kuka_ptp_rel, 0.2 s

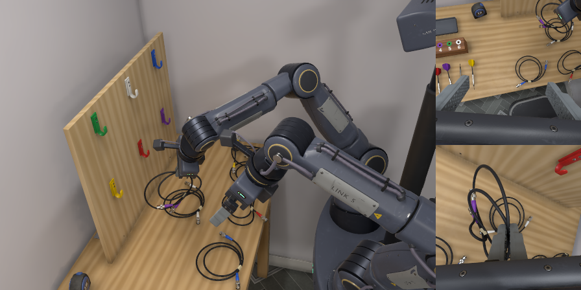R joints -29 44 12 68 -55 78 27, 581 -23 233, 42 -30 -86, 30 -85 44, 4. L joints -33 -17 -9 94 -22 78 0, 368 238 404, 50 -16 -85, -31 -95 0, 110. Torso joints 432. Camera 224 837 1013, 21 -77 -60, -97 -23 -5

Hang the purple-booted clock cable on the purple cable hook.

R: PTP_REL {A1 1.66, A2 -4.29, A3 -0.75, A4 5.79, A5 -4.09, A6 -4.88, A7 -4.50}
R: GRIP(0.0)
